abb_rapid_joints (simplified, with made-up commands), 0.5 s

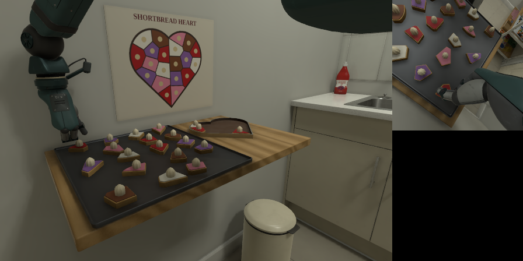R joints -26 79 54 47 -144, 654 250 45, 59 -11 -80, -79 14 -60, 0, tips 55 36 119, 20 44 118, 5 40 64. Torso joints 841. Base. Camera 26 406 234, 68 -68 -30, -71 -71 -1
MoveAbsJ [-25.7,78.8,54.0,47.4,-144.3], v10, fine, tool0;
g_MoveTo 0.0;
Set_thumb [55.0,36.1,119.0];
Set_index [20.2,43.6,117.8];
Set_middle [5.1,40.0,64.3];
Set_torso [840.9];
Set_base [0.0,0.0,0.0];

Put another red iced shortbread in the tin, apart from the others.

MoveAbsJ [-25.7,81.8,51.3,47.1,-144.3], v40, fine, tool0;
Set_thumb [54.9,35.8,119.0];
Set_index [20.2,43.8,117.9];
Set_middle [5.1,40.1,64.3];
Set_base [0.2,0.0,0.0];
